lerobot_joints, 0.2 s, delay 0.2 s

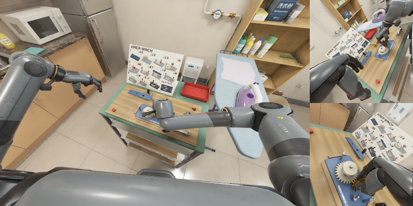R joints 59 43 -89 120 19 -73 93, 479 26 62, 1 2 -100, 98 20 1, 4, tips 16 34 123, 24 54 125, 6 55 124, -14 43 56. L joints -5 61 22 126 86 -84 -18, 460 353 233, 0 0 -100, -71 71 0, 62, tips 17 -7 124, 27 -86 125, 6 -86 125, -13 -40 67. Torso joints 728. Camera 125 6 615, 61 5 -79, 8 -100 0
{"right_j1.pos": 58.9, "right_j2.pos": 42.6, "right_j3.pos": -88.6, "right_j4.pos": 119.7, "right_j5.pos": 19.4, "right_j6.pos": -73.2, "right_j7.pos": 93.0, "right_grip.pos": 4, "right_thumb_x.pos": 16.4, "right_thumb_y.pos": 33.8, "right_thumb_z.pos": 123.2, "right_index_x.pos": 24.1, "right_index_y.pos": 54.0, "right_index_z.pos": 124.9, "right_middle_x.pos": 5.6, "right_middle_y.pos": 54.7, "right_middle_z.pos": 124.1, "right_ring_x.pos": -13.5, "right_ring_y.pos": 42.6, "right_ring_z.pos": 56.2, "left_j1.pos": -4.6, "left_j2.pos": 61.0, "left_j3.pos": 21.9, "left_j4.pos": 126.4, "left_j5.pos": 86.4, "left_j6.pos": -84.3, "left_j7.pos": -18.5, "left_grip.pos": 65, "left_thumb_x.pos": 16.9, "left_thumb_y.pos": -7.3, "left_thumb_z.pos": 123.6, "left_index_x.pos": 27.1, "left_index_y.pos": -86.2, "left_index_z.pos": 124.9, "left_middle_x.pos": 5.6, "left_middle_y.pos": -86.4, "left_middle_z.pos": 125.1, "left_ring_x.pos": -13.1, "left_ring_y.pos": -40.3, "left_ring_z.pos": 66.9, "t1.pos": 727.5}

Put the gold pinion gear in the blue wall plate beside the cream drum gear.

{"right_j1.pos": 58.5, "right_j2.pos": 42.2, "right_j3.pos": -88.9, "right_j4.pos": 119.0, "right_j5.pos": 18.9, "right_j6.pos": -72.8, "right_j7.pos": 93.1, "right_grip.pos": 0, "right_thumb_x.pos": 20.4, "right_thumb_y.pos": 51.8, "right_thumb_z.pos": 117.2, "right_index_x.pos": 23.1, "right_index_y.pos": 41.0, "right_index_z.pos": 119.9, "right_middle_x.pos": 5.6, "right_middle_y.pos": 47.7, "right_middle_z.pos": 121.1, "right_ring_x.pos": -13.4, "right_ring_y.pos": 42.0, "right_ring_z.pos": 56.6, "left_j1.pos": -4.6, "left_j2.pos": 61.0, "left_j3.pos": 21.9, "left_j4.pos": 126.4, "left_j5.pos": 86.4, "left_j6.pos": -84.3, "left_j7.pos": -18.5, "left_grip.pos": 65, "left_thumb_x.pos": 17.0, "left_thumb_y.pos": -7.5, "left_thumb_z.pos": 123.6, "left_index_x.pos": 27.6, "left_index_y.pos": -86.3, "left_index_z.pos": 124.9, "left_middle_x.pos": 5.6, "left_middle_y.pos": -86.0, "left_middle_z.pos": 125.1, "left_ring_x.pos": -13.2, "left_ring_y.pos": -40.2, "left_ring_z.pos": 66.6, "t1.pos": 727.6}
